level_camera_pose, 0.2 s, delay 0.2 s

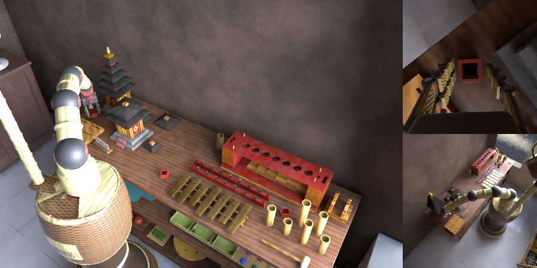R -736 1391 1767, -11 96 27, 93 0 37, 56. Base. Camera 1422, -1 67 74, 100 2 0
R316848692489596527593500537056 B500500500

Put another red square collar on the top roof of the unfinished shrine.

R316849692489596528593500537030
